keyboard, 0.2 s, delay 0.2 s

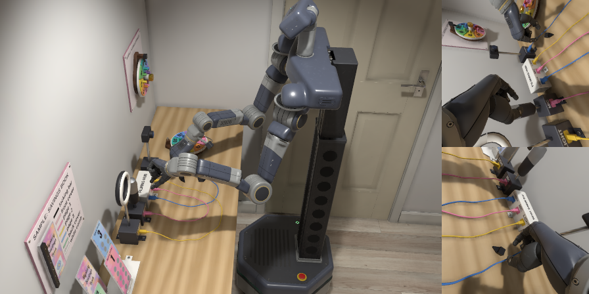R -169 1286 1493, -7 99 10, -83 0 -56, 14, tips 15 26 125, 15 67 126, 6 43 75, -10 41 66, -21 39 60. L -249 1156 1253, -63 77 -12, 19 0 -98, 8, tips 15 -30 124, 15 -63 126, 7 -44 74, -10 -40 66, -22 -40 59. Base. Camera 2148, 0 62 79, 100 -1 0

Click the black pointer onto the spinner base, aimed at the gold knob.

R> d2 f19 s3 i1 L> x1
